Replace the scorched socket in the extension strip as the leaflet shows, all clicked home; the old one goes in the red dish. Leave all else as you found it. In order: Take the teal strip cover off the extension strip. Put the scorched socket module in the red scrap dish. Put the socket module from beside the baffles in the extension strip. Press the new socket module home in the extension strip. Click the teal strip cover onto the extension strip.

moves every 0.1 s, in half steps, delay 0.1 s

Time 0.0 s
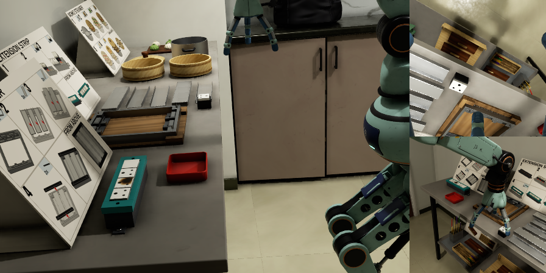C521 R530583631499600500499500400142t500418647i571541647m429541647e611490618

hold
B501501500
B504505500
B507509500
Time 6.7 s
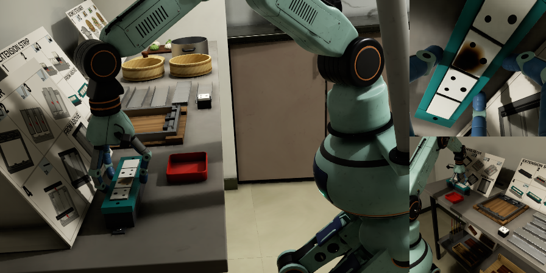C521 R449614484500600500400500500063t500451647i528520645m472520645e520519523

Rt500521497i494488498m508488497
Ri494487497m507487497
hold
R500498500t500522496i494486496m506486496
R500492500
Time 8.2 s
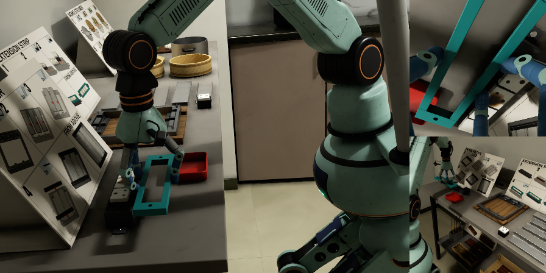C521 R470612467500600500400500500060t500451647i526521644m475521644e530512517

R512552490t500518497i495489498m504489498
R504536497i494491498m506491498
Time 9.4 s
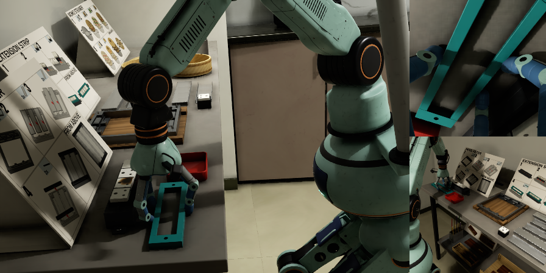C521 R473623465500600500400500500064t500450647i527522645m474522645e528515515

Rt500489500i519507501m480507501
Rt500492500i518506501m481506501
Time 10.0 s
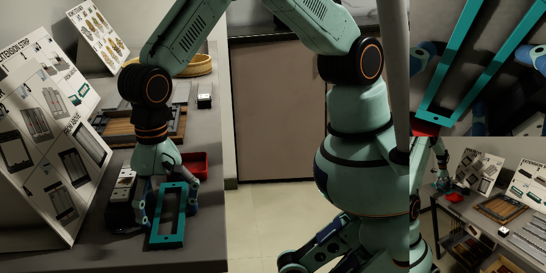C521 R473623465500600500400500500093t500444647i546527647m454527647e528515515

hold
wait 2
R499474502
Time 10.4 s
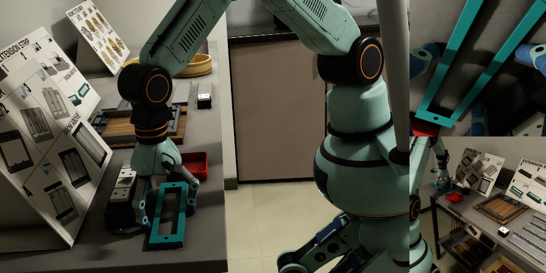C521 R473623465500600500400500500092t500445647i546527647m454527647e528515515

R494448503t500504500i496497500m504497500
R477430513
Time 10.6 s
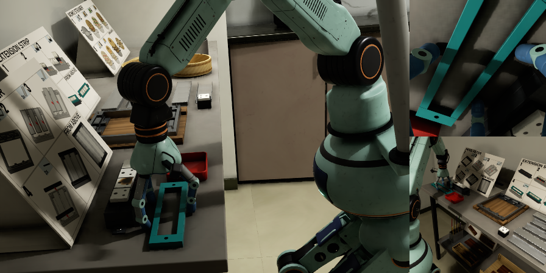C521 R472619465500600500400500500092t500446647i546527647m454527647e529513516

R457426525t500504500m504497500
R440434536t500504500i496498500m504498500
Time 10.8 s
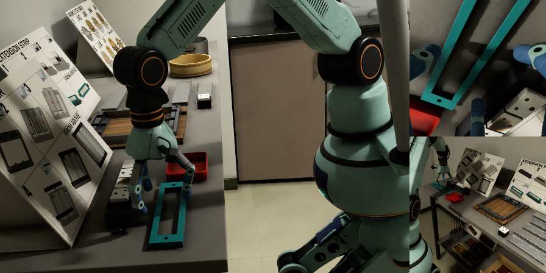C521 R469611467500600500400500500085t500449647i543525647m457525647e529512519

R429450540t500504500i497498500
R429482540i496498500m504498500
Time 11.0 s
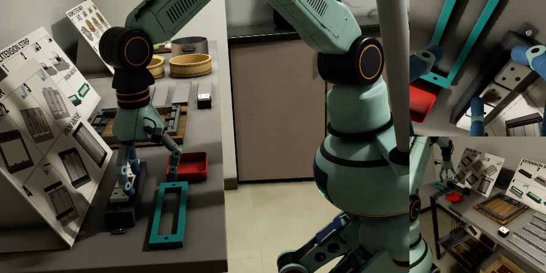C521 R462604471500600500400500500081t500451647i542524647m458524647e527513521

R438516537t500510499i487492498m513493498
R457542525t500504499i495497499m505497499
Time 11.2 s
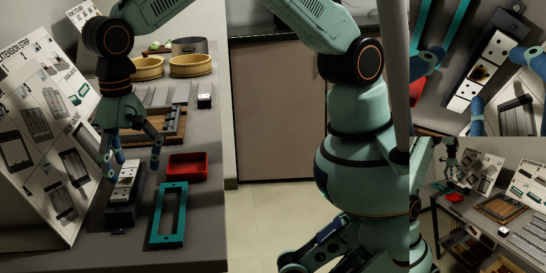C521 R455603476501600500400501500076t500453647i539523647m460523647e523516521

R480556512t500499500i502501500m498502500
R494550503t500496500i507504501
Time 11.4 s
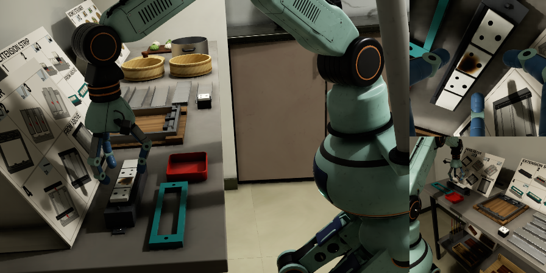C521 R451609478501600500400501500064t500458646i533519646m466519646e520519521

R500536500m495503501
R500520500
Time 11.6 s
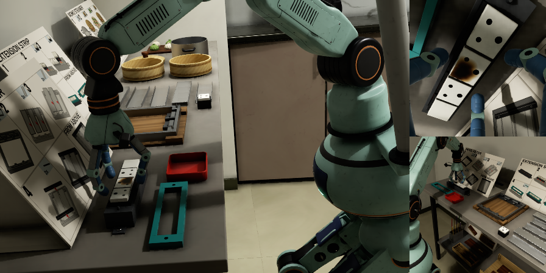C521 R450614478501600500400501500074t500455646i538522647m462523646e519521520

R500504500
hold
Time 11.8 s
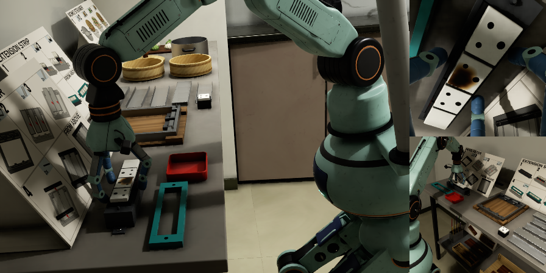C521 R450615478500600500400500500075t500454646i540523647m461523647e519521520

Rt500506500i495497500m505497500
Rt500512500i490494500m510494500
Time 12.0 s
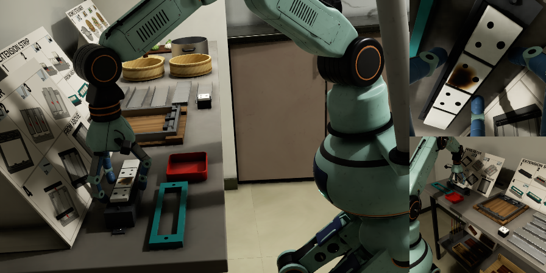C521 R450615478500600500400500500075t500454646i540523647m461523647e519521520

Rt500512500i490494500m510494500
Rt500499500i489494500m511494500
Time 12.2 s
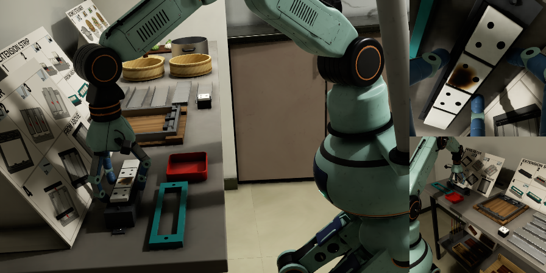C521 R450615478500600500400500500063t500461647i534520647m466520647e519521520

Ri489493500m499499500
Ri489492499
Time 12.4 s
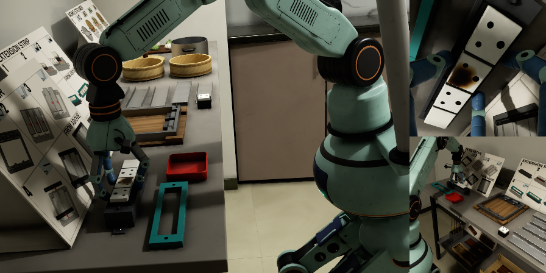C521 R450615478500600500400500500058t500460647i530519647m470519647e519521520

Rt500501500i494494499m502497499
Rt500512498i488490494m516490495
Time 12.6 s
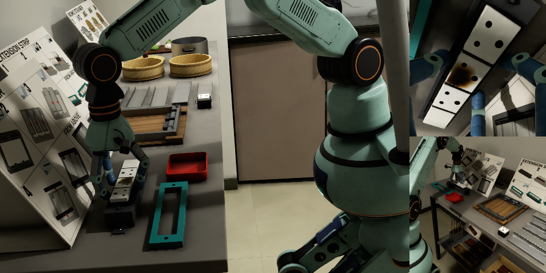C521 R450615478500600500400500501058t500458647i526518648m468519647e519521520

Rt500522494i477484487m528484488
Rt500528490i470479481m533479482
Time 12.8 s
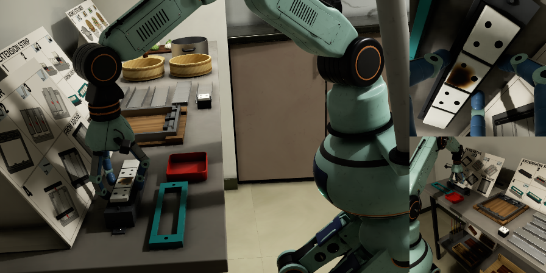C521 R450615478500600500400500501051t500461646i523518647m474518646e519521520

Rt500527490i477479484m524479485
Rt500528490i483482488m518483488
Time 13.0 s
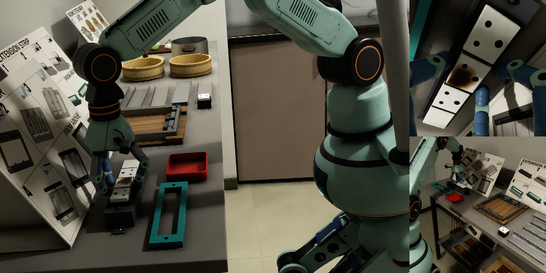C521 R450615478500600500400500501032t500463646i510514641m489514641e519521520

Rt500529489i489483491m512483491
Rt500529490
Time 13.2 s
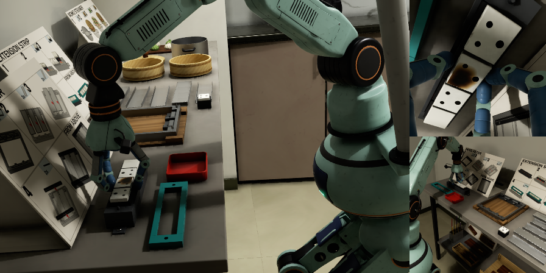C521 R450615478500600500400500501031t500463646i508514640m492514640e520521520

Ri488483490m512483490
hold
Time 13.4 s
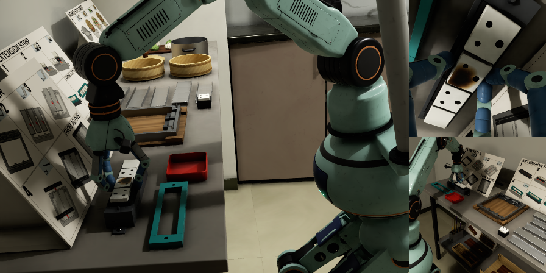C521 R450615478500600500400500501031t500463646i508515641m492515640e520521520

R503496499
R502488501
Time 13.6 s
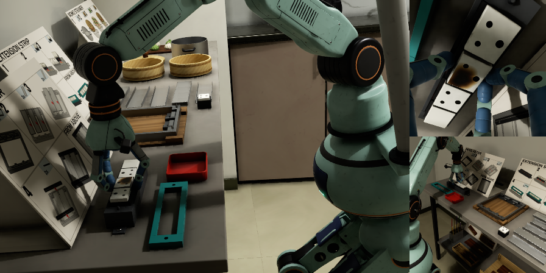C521 R450614478500600500400500501030t500464646i507515641m493515640e520520520

R500480500
R500472500
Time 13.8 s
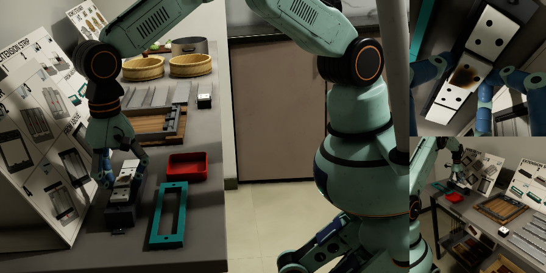C521 R450612478500600500400500500030t500464646i506515641m493515640e520520521

R502454501
R504436505499500502500
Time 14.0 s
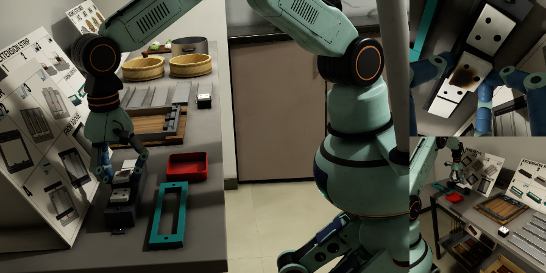C521 R450607478500600500400500500030t500464646i506515641m493515641e521518521

R515424515501500503500
R528424528501500503500
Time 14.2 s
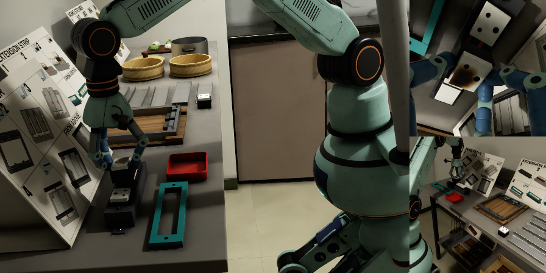C521 R452599480499600500400499500030t500464646i506515641m493515641e524514523

R545444548501500503500
R557474564501500503500
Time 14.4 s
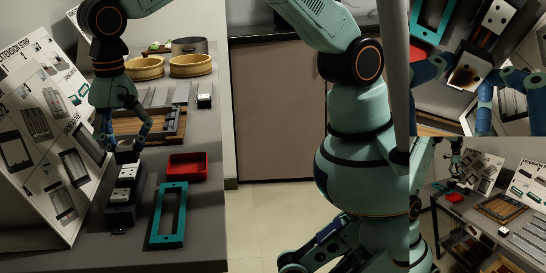C521 R456592485497600500400497500030t500464646i506515641m493515641e530508528

R564502568501500503500
R564524568501500503500
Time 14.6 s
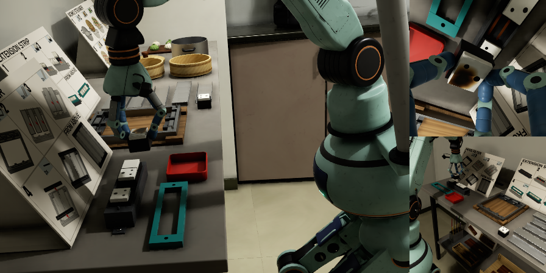C521 R463592492496600500400496500030t500464646i506515641m493515641e537501533

R559538565501500503500
R556546561501500503500
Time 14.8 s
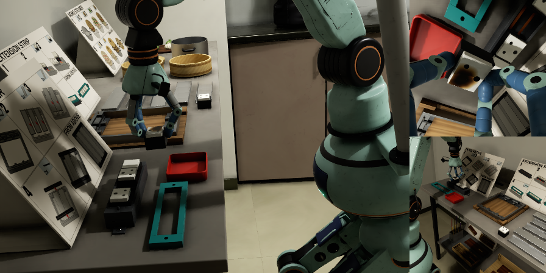C521 R470597500494600500400494500030t500464646i506515641m493515641e543497537

R551550554501500503500
R544548546
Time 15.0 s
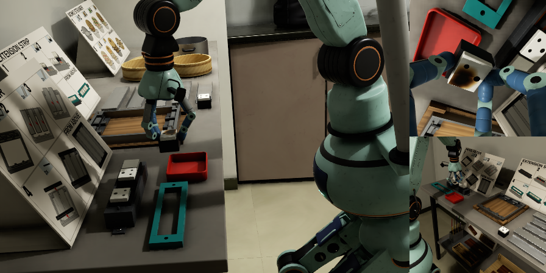C521 R476602506493600500400493500030t500464646i506515641m493515641e546495540

R531542535500500500500
R521534525
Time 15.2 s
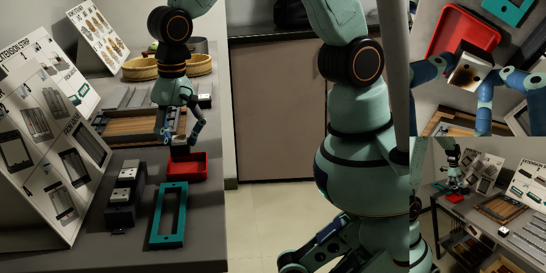C521 R480607510493600500400493500030t500464646i506515641m493515641e548495542

R510520512
hold
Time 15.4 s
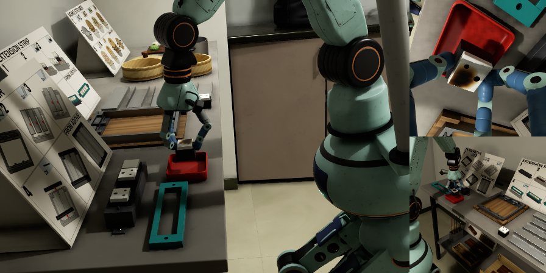C521 R481610511493600500400493500030t500464646i506515641m493515641e548495542

hold
hold
R502522501
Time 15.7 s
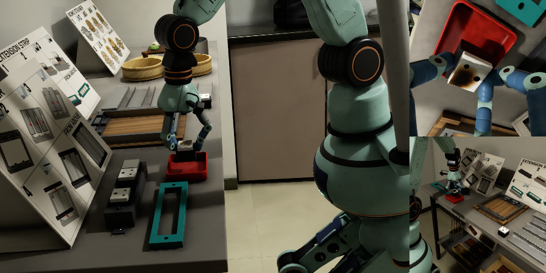C521 R481610511493600500400493500030t500464646i506515641m493515641e547495542

R502540501
R500536500
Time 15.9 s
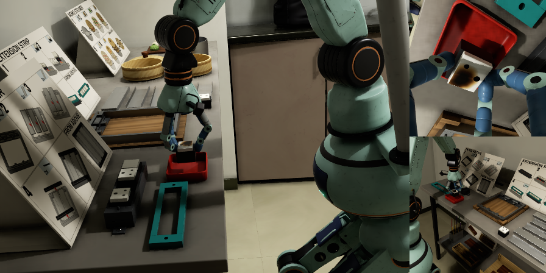C521 R481613511493600500400493500030t500464646i506515641m493515641e545496541

R498522499501500503500
R500510500
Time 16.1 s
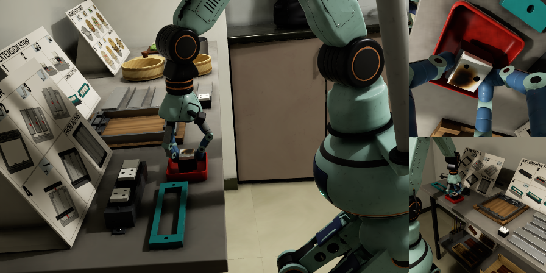C521 R481617511493600500400493500030t500464646i506515641m493515641e544496540

hold
hold
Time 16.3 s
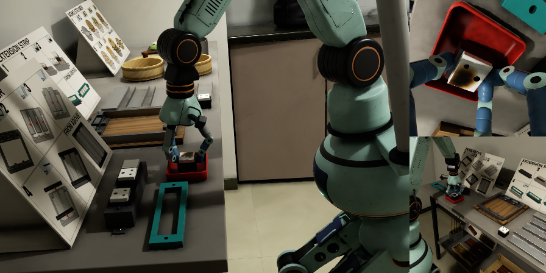C521 R481617511492600500400492500030t500464646i506515641m493515641e544497540

hold
Rt500514496i493492495m507492495
Rt500499500i499500500m501500500
Rt500498500i502501500m498501500
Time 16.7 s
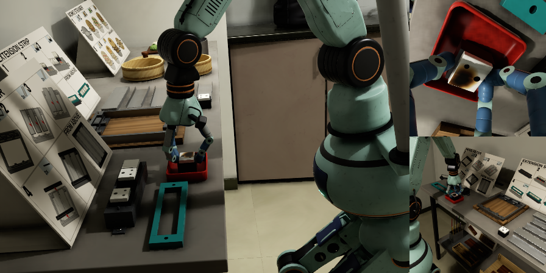C521 R481617511492600500400492500031t500464646i506516641m493516641e544497540

Rt500496500i504502500m496502500
Rt500491500i516506503m484506503
